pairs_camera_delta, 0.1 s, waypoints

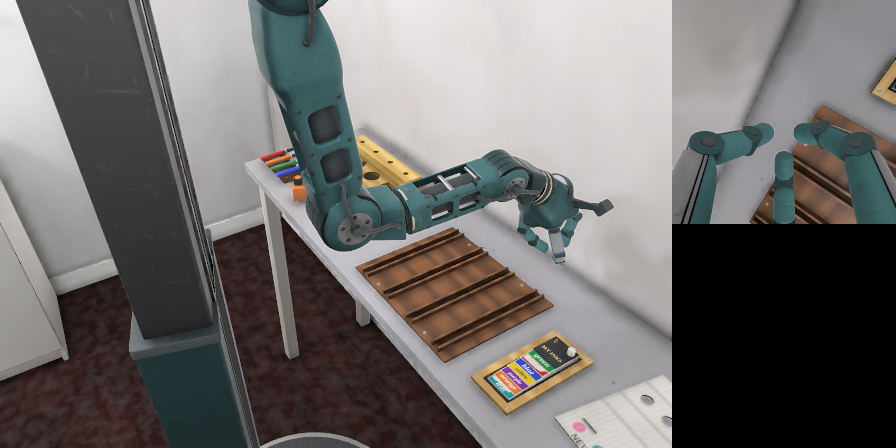R 401 42 1007, 37 68 63, -83 55 -11, 23, tips 0 -20 152, 17 10 152, -17 10 152. Base. Camera 752, -5 -81 -58

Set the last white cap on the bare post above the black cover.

position x=+0 y=+0 z=+0 rotation rx=-0.1 ry=-0.3 rz=+0.4 grip=-1 thumb thumb_x=+0 thumb_y=+0 thumb_z=+0 index index_x=-1 index_y=+0 index_z=+1 middle middle_x=+1 middle_y=+0 middle_z=+1 | base forward=+1 left=+0 turn_left=+3.1
